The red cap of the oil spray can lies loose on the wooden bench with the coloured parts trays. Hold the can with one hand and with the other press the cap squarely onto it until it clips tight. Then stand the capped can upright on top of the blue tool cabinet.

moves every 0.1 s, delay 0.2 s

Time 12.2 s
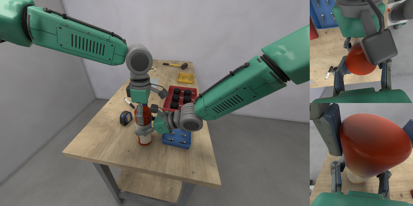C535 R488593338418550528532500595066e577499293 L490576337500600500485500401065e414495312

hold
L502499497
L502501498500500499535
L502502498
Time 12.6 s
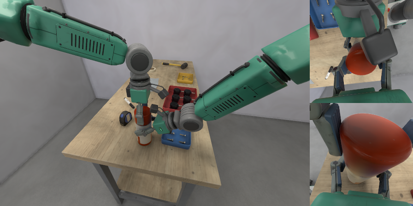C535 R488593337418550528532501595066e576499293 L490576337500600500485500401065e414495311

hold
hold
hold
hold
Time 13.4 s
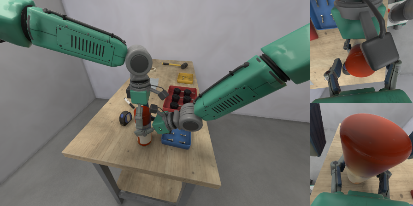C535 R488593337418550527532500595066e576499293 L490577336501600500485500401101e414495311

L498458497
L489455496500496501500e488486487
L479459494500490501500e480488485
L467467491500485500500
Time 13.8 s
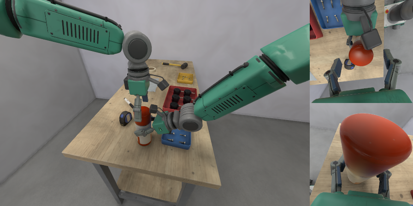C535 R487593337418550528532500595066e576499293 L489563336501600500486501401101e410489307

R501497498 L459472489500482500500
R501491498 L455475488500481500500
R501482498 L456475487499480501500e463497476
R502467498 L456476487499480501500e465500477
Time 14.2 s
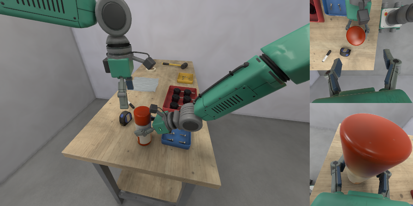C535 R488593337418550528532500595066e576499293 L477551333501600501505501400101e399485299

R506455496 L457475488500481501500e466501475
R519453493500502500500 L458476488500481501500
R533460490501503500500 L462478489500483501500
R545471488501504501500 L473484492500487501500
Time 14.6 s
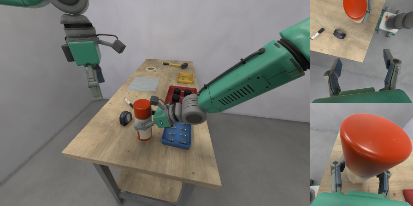C535 R489582337418550528532500595066e581492288 L458541329501600500533500406101e383484287

R552480487500504501500 L484489495499492501500
R555485486500504501500 L494494497499496501500
R555486486500505500500
R554486485500505500500
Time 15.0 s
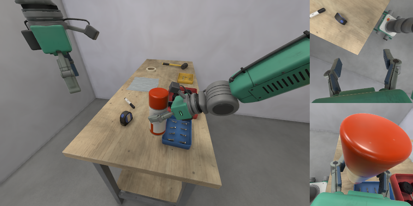C535 R509568332420550533538500592066e601480274 L445535326501600500551499414101e374485279

R552485485500505500500
R549486486500504500500
R544487488500504500500
R532490491500503500500
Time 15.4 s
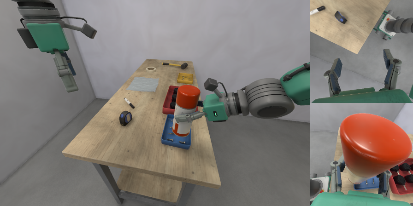C535 R528564328422550538544500590066e613477263 L444534326500600500552500415101e373485279

R520493494
R509497497
R503498498
hold
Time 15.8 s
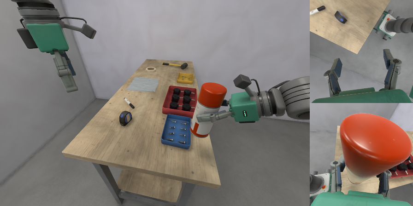C535 R542560324423549541548500588066e618473252 L444534326500600500552500415101e373486279

R500497498500501500500
hold
hold
hold
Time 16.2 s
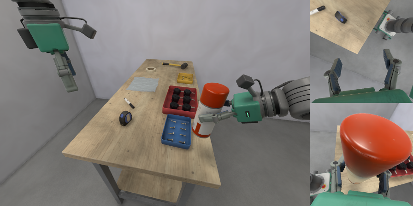C535 R543560324424550542548500588066e619473251 L444534326500600500552500415101e373485279

hold
R500498498e500502503
Re501503504 L499498498
R500498499
hold
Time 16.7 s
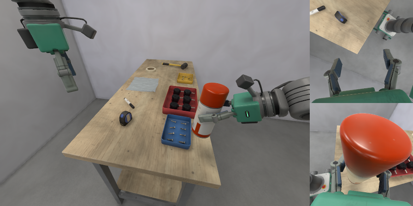C535 R542560324424550542548500588066e619474252 L444535326500600500552500414101e373486279

hold
hold
B500500502
B500501506
B500502513
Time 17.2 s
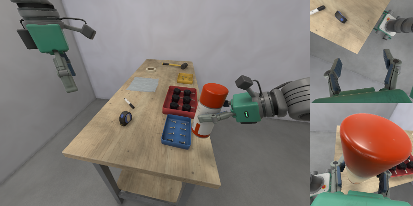C535 R542561324424550542548500588066e620474252 L444535326500600500552500414101e373486279

B500503520
B500504527
B500505534
B500506540
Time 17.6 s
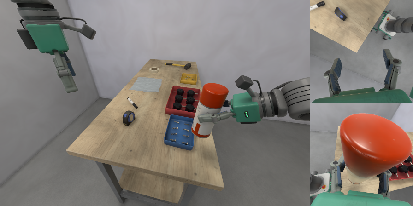C535 R542561324424549542548500588066e619474252 L443535326500600500552500415101e372486279

B500507546
B500508552
B500509558
B500509563
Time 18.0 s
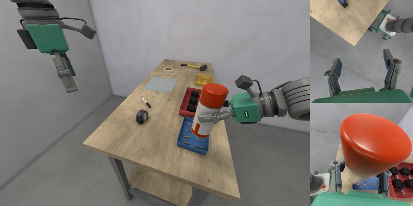C535 R542561324424550542548500588066e619474252 L443535326500600500552500415101e372486279

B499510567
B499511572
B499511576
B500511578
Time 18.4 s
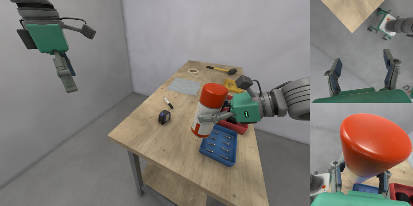C535 R542561324424550542548501588066e617474255 L443535326500600500552500415101e370486275

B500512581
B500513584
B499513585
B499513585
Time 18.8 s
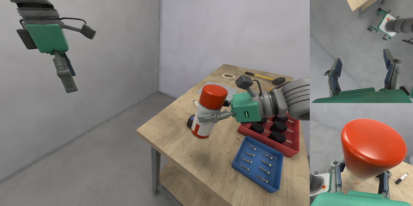C535 R542561324424550542548500588066e619474252 L443535326500600500552500415101e372486279

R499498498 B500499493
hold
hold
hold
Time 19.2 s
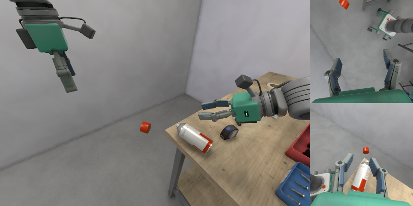C535 R543560324424551542548500588045e623474252 L444535326502600500552499414101e376486279

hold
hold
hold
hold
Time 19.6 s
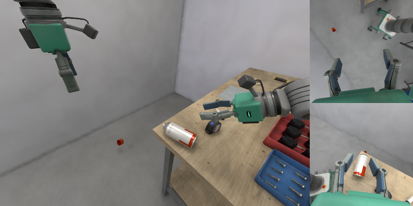C535 R542560324423549542548500588044e617474252 L444534326499600500552500414101e371486280

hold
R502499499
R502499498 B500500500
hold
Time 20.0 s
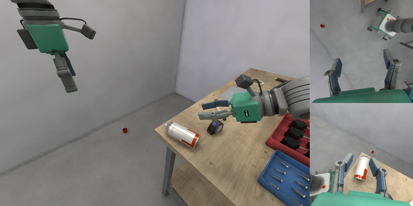C535 R542560324424550542548500588044e620474252 L444535326501600500552500415101e373486279

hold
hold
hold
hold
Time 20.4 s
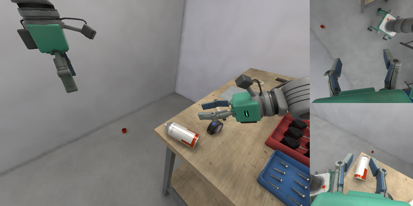C535 R542560324424550542548500588044e619474252 L444535326500600500552500414101e373486279

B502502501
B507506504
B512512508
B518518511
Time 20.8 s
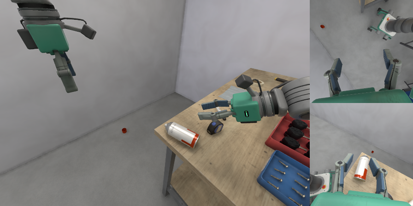C535 R542560324424550542548500588044e619474252 L444535326500600500552500414101e372486280

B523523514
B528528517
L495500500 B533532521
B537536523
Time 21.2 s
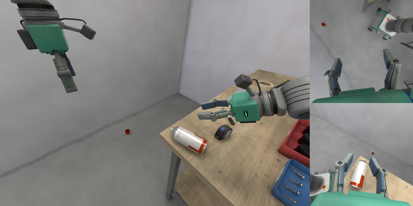C535 R541560325424549542548500588044e617474253 L443534326500600500552500415101e370486280

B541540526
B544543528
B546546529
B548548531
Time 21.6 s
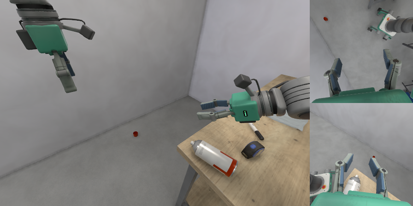C535 R541560324424550542548500588044e618474253 L443535326500600500552500415101e371486280

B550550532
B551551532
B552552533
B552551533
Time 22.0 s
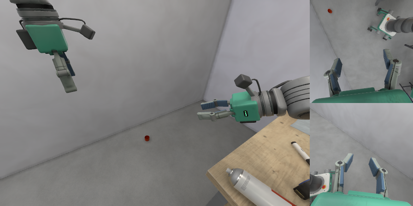C535 R542560324424550542548500588044e618474252 L443535326500600500552500415101e371486279

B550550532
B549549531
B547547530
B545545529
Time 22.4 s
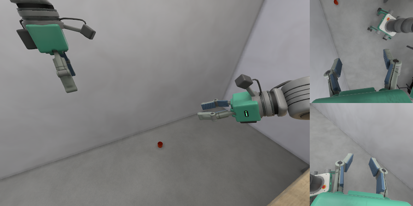C535 R542560324424550542548500588044e619474252 L443535326500600500552500415101e372486279

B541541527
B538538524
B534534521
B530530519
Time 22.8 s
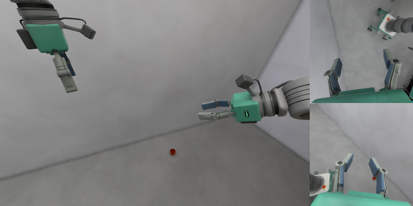C535 R542560324424550542548500588044e620474251 L443535326500600500552500414101e373486279

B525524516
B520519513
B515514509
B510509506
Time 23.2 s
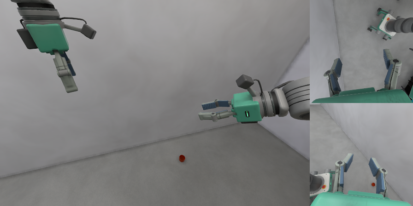C535 R543560324424550542548500588044e621474251 L444535326501600500552499414101e374485279

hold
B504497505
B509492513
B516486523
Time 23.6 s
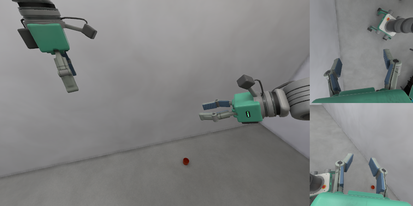C535 R543560324424550542548500588044e621474251 L444535326501600500552499414101e375485279

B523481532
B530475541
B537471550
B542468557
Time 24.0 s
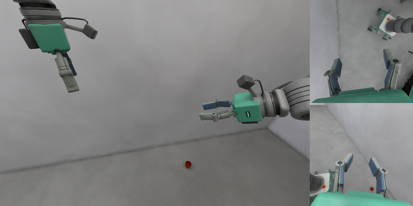C535 R543560324424550542548500588044e621474252 L445535326500600500552500414101e375485280

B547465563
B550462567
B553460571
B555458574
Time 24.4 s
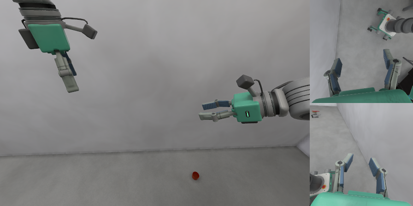C535 R543560324424550542548500588044e620474252 L444535326500600500552500414101e374485280

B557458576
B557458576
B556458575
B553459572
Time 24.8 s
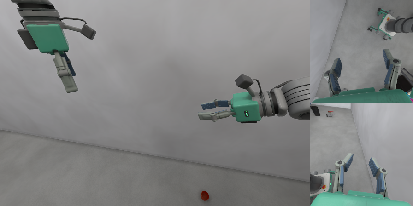C535 R542560324424550542548500588044e619474252 L443535326500600500552500415101e372486280

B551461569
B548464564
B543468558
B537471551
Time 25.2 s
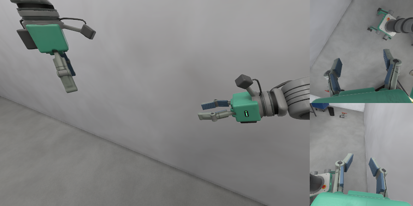C535 R542560324424549542548500588044e618474252 L443535326500600500552500415101e372486279

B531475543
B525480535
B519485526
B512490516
